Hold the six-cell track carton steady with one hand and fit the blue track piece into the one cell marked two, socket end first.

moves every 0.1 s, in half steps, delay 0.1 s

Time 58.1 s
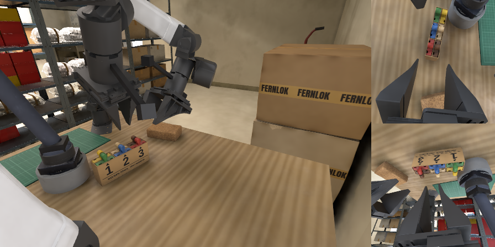C526 R469546338468589533435506424020 L475554361466575444423511563052

done
